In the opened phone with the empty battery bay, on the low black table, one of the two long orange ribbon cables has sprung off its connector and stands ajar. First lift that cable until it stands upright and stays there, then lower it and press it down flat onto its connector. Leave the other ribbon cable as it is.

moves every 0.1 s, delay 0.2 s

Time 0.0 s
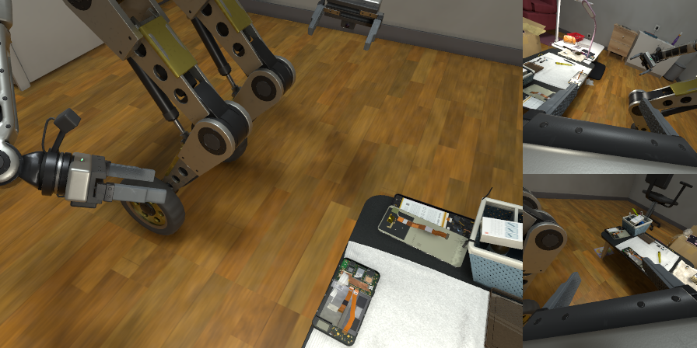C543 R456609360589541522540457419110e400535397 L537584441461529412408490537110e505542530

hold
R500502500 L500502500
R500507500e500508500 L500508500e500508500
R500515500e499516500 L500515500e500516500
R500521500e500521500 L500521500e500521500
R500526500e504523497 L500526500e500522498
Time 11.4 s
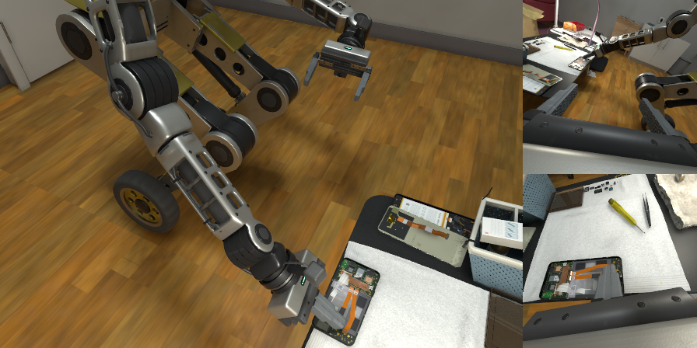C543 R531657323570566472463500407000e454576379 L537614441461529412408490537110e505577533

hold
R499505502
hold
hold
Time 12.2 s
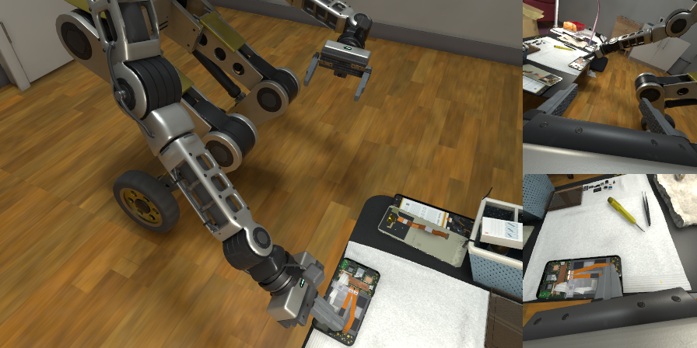C543 R530655323569567472463500407002e450576379 L537614441461529412408490537110e505577533

R483467513500499500540
R479466513500500500540
R476468514500500500539
R477472513
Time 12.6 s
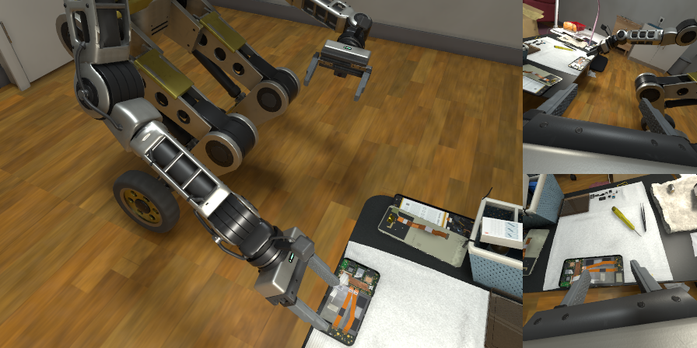C543 R523642328569567473464500407082e433579386 L537614441461529412408490537110e505577533

R480477511500500499500
R484482508e484500516
R488488506
R493493504
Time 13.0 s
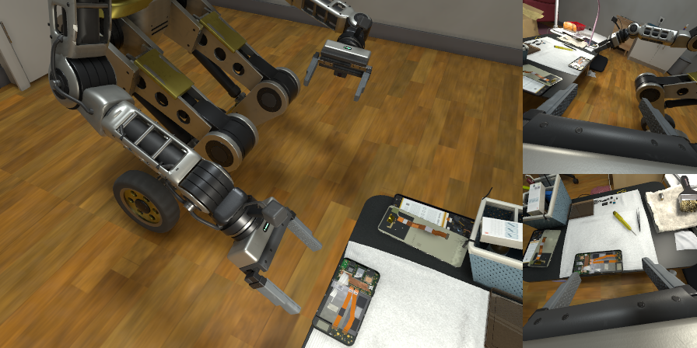C543 R515632333569567473463500407110e423579393 L537614441461529412408490537110e505577533

R497497502
R499499500
hold
hold
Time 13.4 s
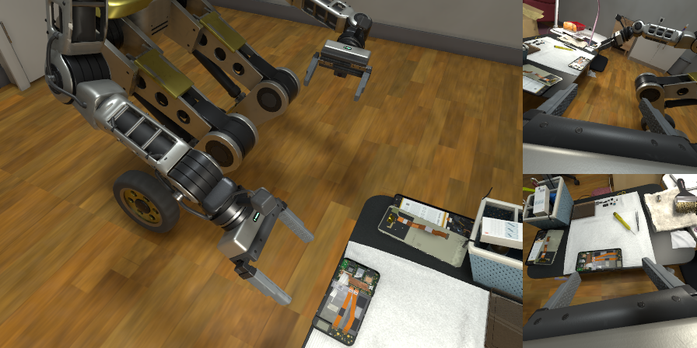C543 R513630334569567473463500407110e421579395 L537614441461529412408490537110e505577533

R500500500
hold
hold
hold
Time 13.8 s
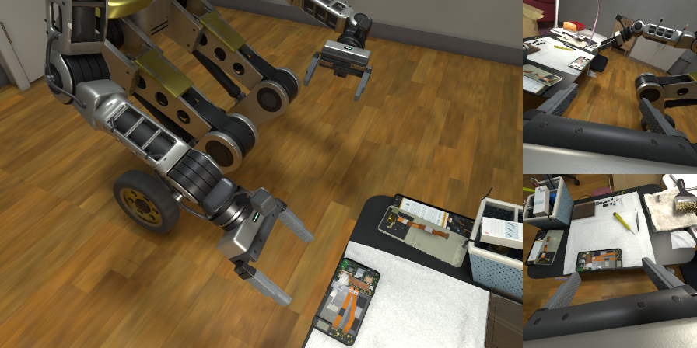C543 R513630334569567473463500407110e421579395 L537614441461529412408490537110e505577533

hold
hold
hold
hold
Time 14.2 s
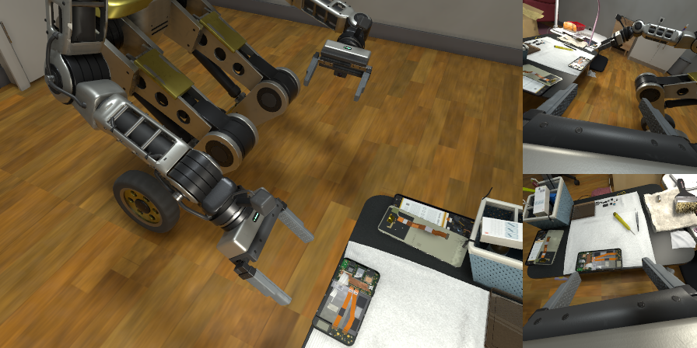C543 R513630334569567473463500407110e421579395 L537614441461529412408490537110e505577533

hold
hold
hold
hold
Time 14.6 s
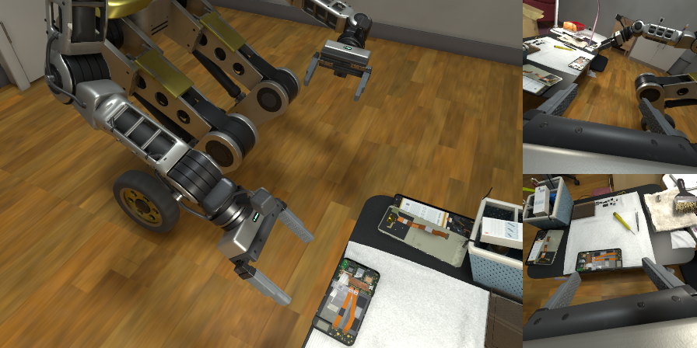C543 R513630334569567473463500407110e421579395 L537614441461529412408490537110e505577533

hold
hold
hold
hold
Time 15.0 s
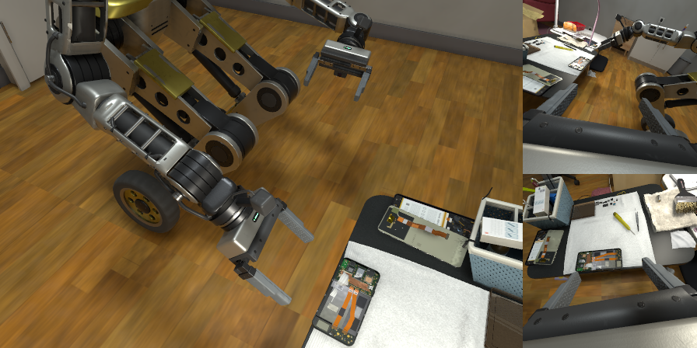C543 R513630334569567473463500407110e421579395 L537614441461529412408490537110e505577533

done
